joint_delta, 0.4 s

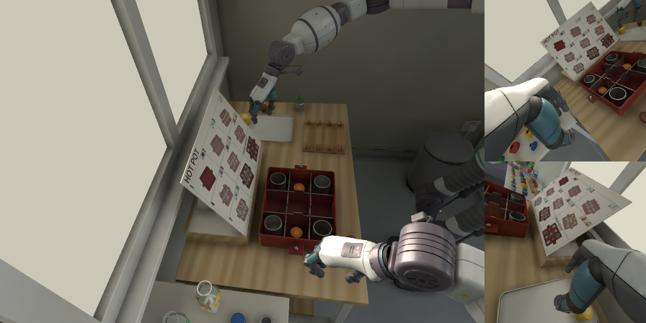R joints 91 43 -89 83 87 -38 -14, 813 -144 116, 3 3 -100, 64 77 4, 37, tips 22 18 153, 21 98 155, 9 54 93. L joints -2 66 23 117 69 -63 2, 549 514 214, 0 0 -100, -97 25 0, 44, tips 21 -26 153, 30 -90 155, 6 -90 154. Torso joints 506. Base. Camera 654 819 928, 18 -64 -74, -98 -18 -9

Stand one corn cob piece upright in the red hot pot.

R481446552304640453276501t500500500i500500500m500500500 L500500498499500500500499t500500500i500500500m500500500 B500500500
